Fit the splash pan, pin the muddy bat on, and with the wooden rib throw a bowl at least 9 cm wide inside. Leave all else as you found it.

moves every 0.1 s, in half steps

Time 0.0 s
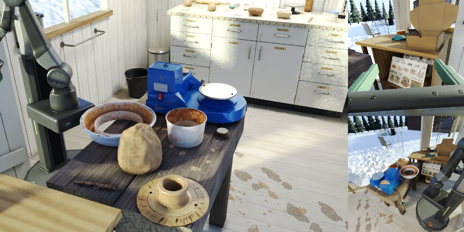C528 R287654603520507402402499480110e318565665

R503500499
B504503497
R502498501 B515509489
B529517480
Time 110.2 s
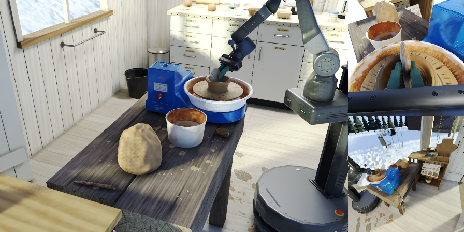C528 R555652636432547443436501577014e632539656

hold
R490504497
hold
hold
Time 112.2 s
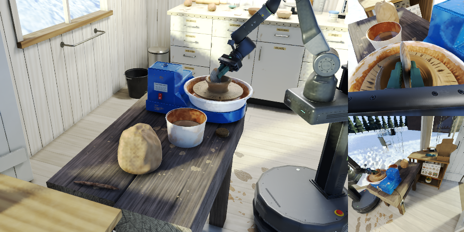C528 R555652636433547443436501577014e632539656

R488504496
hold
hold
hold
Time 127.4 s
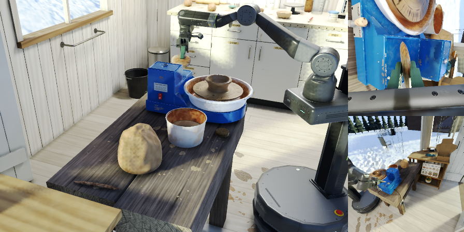C528 R515650688490562422491421439014e596588683

hold
hold
hold
hold
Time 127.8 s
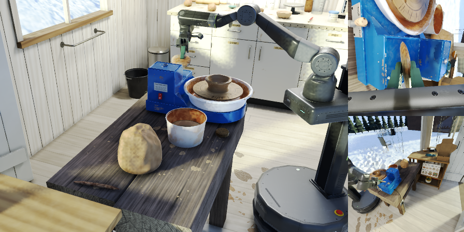C528 R515650688490562422491421439014e596588683

hold
hold
hold
hold
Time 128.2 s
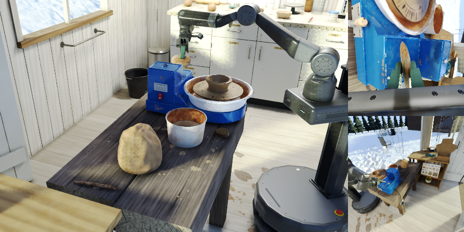C528 R515650688490562422491421439014e596588683

hold
hold
hold
hold
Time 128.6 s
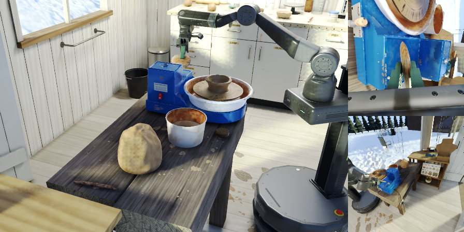C528 R515650688490562422491421439014e596588683

hold
hold
hold
R498502490499498502500
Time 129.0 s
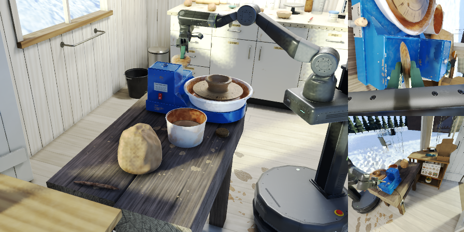C528 R515650688490562422491421439014e596588683

R495510479
R490516468500496500500
R488518462500494500500
R491518470
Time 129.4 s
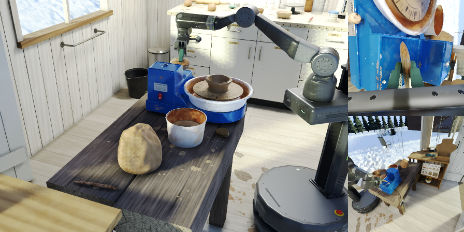C528 R512653682492561421494421439014e594590681

R497516485
R501514494
R504512497
hold
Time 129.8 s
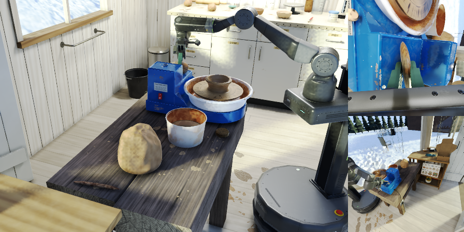C528 R511657680492561421494421439014e593591680

R503502499
hold
hold
R503498499500500500500
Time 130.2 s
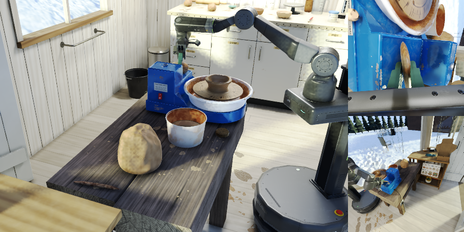C528 R512657680492561421494421440014e593592680

hold
hold
hold
R501498498502500501512
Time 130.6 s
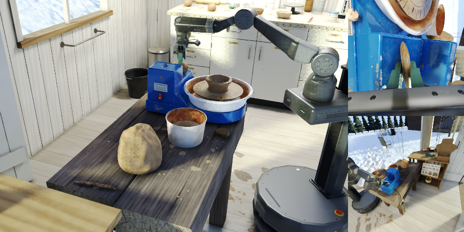C528 R512657681492561421494420440014e593592680

hold
R504498497500500500500
hold
hold
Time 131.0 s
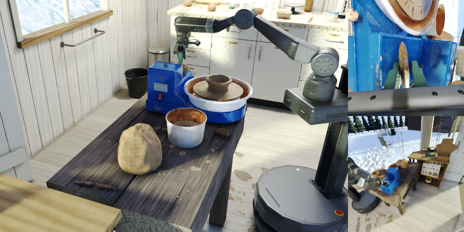C528 R512657680492561421494420440026e593591680

hold
hold
R503500499507500499500
R503504499516500499505
